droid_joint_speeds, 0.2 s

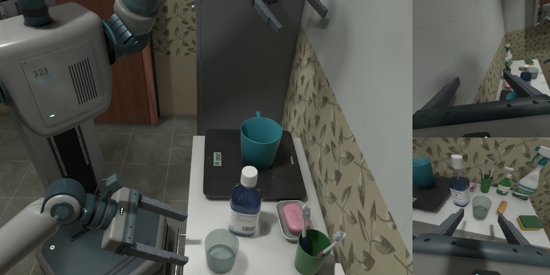R joints 48 35 -49 127 -134 66 23, 611 -22 125, 55 64 -54, 76 -65 0, 99. L joints 151 6 103 123 94 98 -147, 488 517 431, 91 -28 -31, -34 -93 -17, 128. Torso joints 648. Camera 946 -275 786, -54 53 -66, 69 72 1

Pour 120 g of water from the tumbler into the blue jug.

[0.00, 0.01, 0.00, 0.00, 0.01, 0.00, 0.00, 0.22, 0.00, 0.00, 0.00, 0.00, 0.00, 0.00, 0.00, 0.00, 0.000]
